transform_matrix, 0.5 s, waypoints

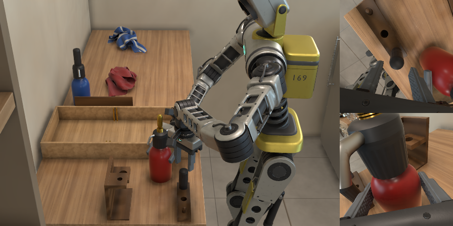R 384 175 94, 40 84 -36, 90 -43 0, 79. L 296 248 122, 0 -1 -100, 76 -65 0, 48. Base. Camera 242 1470 1070, 7 -85 -52, -100 -9 0
right matrix: 0.157 0.904 0.398 0.384 0.329 -0.428 0.842 0.175 0.931 -0.002 -0.364 0.094; gripper: 0.079
left matrix: 0.648 0.762 0.001 0.296 0.762 -0.648 -0.006 0.248 -0.004 0.005 -1.000 0.122; gripper: 0.048
base: 0.000 0.000 0.000

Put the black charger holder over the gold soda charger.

right matrix: 0.157 0.903 0.401 0.384 0.327 -0.431 0.841 0.175 0.932 -0.001 -0.363 0.095; gripper: 0.070
left matrix: 0.647 0.763 0.004 0.297 0.763 -0.647 -0.006 0.248 -0.002 0.007 -1.000 0.071
